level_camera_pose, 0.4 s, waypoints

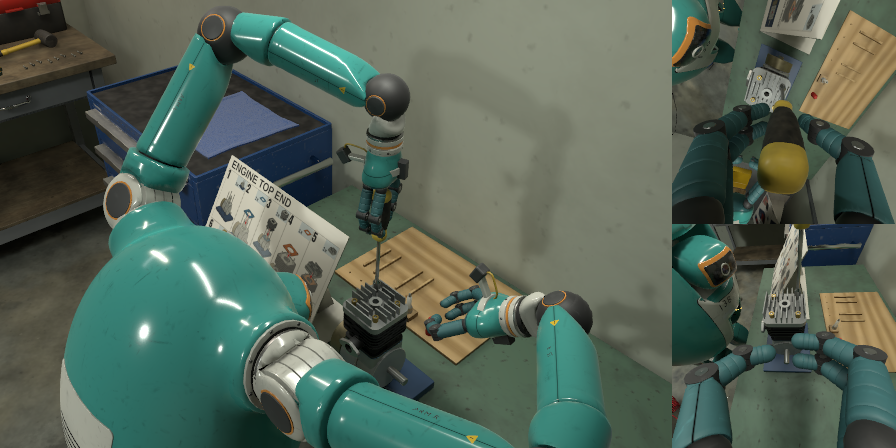R 172 729 728, -59 56 58, 71 1 70, 16, tips 0 -17 129, 12 16 130, -12 16 131. L 82 642 868, 2 100 0, 50 -1 87, 31, tips 0 24 145, 12 -24 146, -12 -24 146. Base. Camera 1017, 0 60 80, 100 0 0
R543682432441556558571501570016t500500500i500500500m500500500 L520660467502600500550499587031t500500500i500500500m500500500 B500500500

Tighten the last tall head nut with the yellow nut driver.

Rt500499500 L520661467501600501465499594017t500493500i500507500m500507500
